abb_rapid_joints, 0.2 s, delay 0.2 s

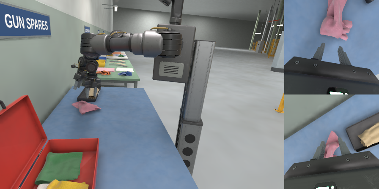R joints 92 6 -127 58 -48 3 -31, 718 -146 951, 34 1 -94, 2 -100 0, 42. L joints 86 -5 -107 70 -67 -3 125, 556 -34 942, 10 -9 -99, -65 -76 0, 43. Torso joints 841. Base. Camera 70 1039 1351, 12 -94 -32, -99 -15 7
T_ROB_R: MoveAbsJ [91.8,5.9,-126.7,58.0,-47.6,3.0,-31.5], vmax, fine, tool0;
T_ROB_R: g_MoveTo 42.1;
T_ROB_L: MoveAbsJ [86.0,-4.6,-106.8,70.3,-66.6,-2.6,125.3], vmax, fine, tool0;
T_ROB_L: g_MoveTo 43.3;
Set_torso [841.4];
Set_base [0.0,0.0,0.0];

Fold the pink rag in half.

T_ROB_R: MoveAbsJ [91.7,5.9,-126.6,57.5,-47.6,3.3,-31.8], vmax, fine, tool0;
T_ROB_L: MoveAbsJ [85.9,-4.8,-107.0,69.8,-66.5,-2.4,125.0], vmax, fine, tool0;
Set_torso [820.5];
